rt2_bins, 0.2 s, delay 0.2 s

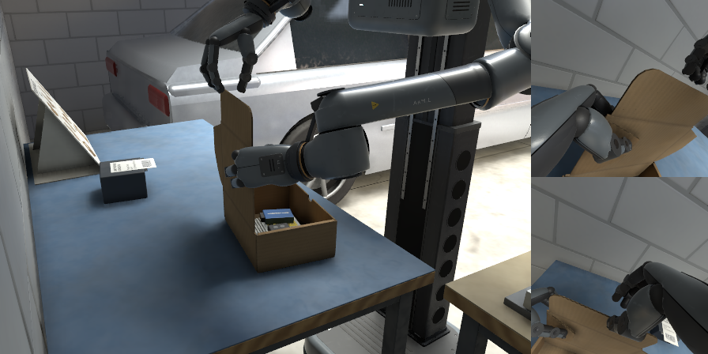R 574 59 1140, 12 16 -98, 95 -31 6, 23, tips 16 25 123, 25 65 125, 6 64 124, -14 65 121. L 589 129 1005, -19 -89 -42, -98 21 0, 6, tips 16 -26 124, 24 -48 124, 6 -50 124, -13 -49 121. Base. Camera 976 830 1306, -49 -79 -38, -85 53 -1

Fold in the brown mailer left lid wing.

0 129 95 129 160 112 106 117 128 131 128 128 128 128 128 129 128 128 132 128 128 128 128 128 128 128 255 128 129 128 128 127 128 128 128 128 128 127 128 128 128 128
